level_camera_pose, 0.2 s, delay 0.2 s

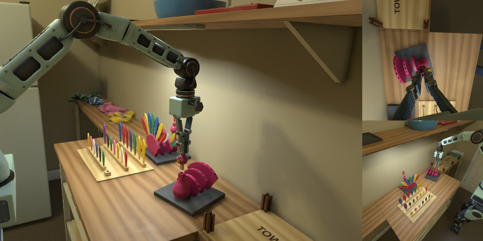R 19 370 949, 0 100 0, -69 0 -72, 10. Base. Camera 1436, 1 27 96, 100 -3 0
R505592487500600500431500428010 B500500500

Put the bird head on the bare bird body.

R505595487500600500431500428000
